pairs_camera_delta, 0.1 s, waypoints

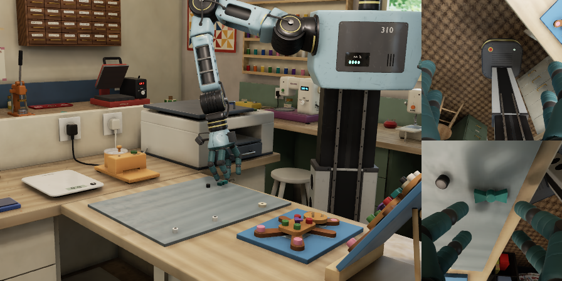R 51 100 1514, 20 98 6, 56 -16 81, 47, tips 18 -31 131, 19 31 131, -19 31 131, -19 -32 131. L 566 -177 1161, -2 98 21, -100 -3 3, 112, tips 19 66 131, 19 -66 131, -19 -66 131, -19 66 131. Base. Camera 455, 2 -98 -21

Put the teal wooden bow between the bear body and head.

R: position x=-1 y=+18 z=+4 rotation rx=+0.1 ry=-0.1 rz=+0.0 grip=-1 thumb thumb_x=+0 thumb_y=+1 thumb_z=+0 index index_x=+0 index_y=+0 index_z=+0 middle middle_x=+0 middle_y=+0 middle_z=+0 ring ring_x=+0 ring_y=+1 ring_z=+0 | L: position x=+0 y=+0 z=+0 | base forward=+0 left=+0 turn_left=+0.0
